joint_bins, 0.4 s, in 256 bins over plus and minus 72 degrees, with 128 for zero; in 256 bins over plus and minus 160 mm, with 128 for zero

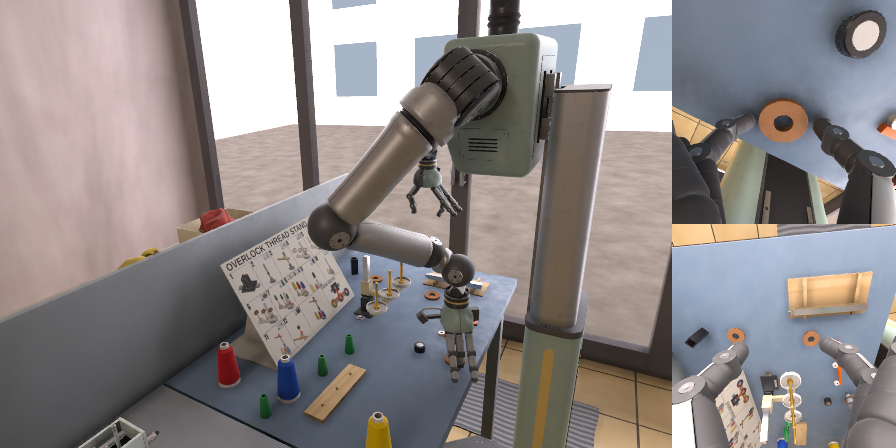R joints 91 68 -117 135 -71 -18 -26, 324 -303 247, 0 0 -100, -100 0 0, 69, tips 0 -44 145, 23 103 129, 0 43 147, -23 100 132. L joints 43 23 -130 113 -47 -61 -68, 90 113 18, -1 0 -100, 50 -86 -1, 57, tips 0 38 145, 23 -102 129, 0 -36 147, -23 -98 133. Torso joints 928. Base. Camera -169 1039 701, 51 -80 -33, -85 -52 -5

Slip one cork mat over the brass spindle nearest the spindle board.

128 128 128 128 128 128 128 140 128 128 128 128 128 128 128 128 128 128 128 128 128 128 128 128 128 128 128 66 128 125 128 128 128 128 128 132 128 128 128 128 128 128 128 128
